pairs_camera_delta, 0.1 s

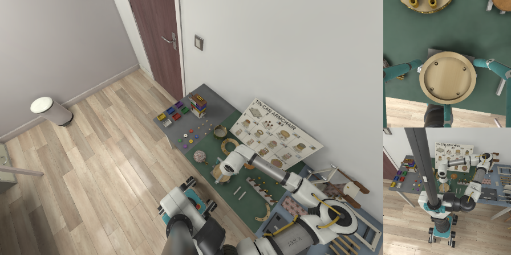R 199 296 904, 1 45 89, 39 82 -42, 120, tips 0 -65 199, 58 34 199, -58 34 200. Base. Camera 1779, 0 -45 -89

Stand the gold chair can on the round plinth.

position x=+0 y=+0 z=+0 grip=+7 thumb thumb_x=+0 thumb_y=-5 thumb_z=+0 index index_x=+3 index_y=+1 index_z=+0 middle middle_x=-3 middle_y=+1 middle_z=+0 | base forward=+0 left=+0 turn_left=+0.0
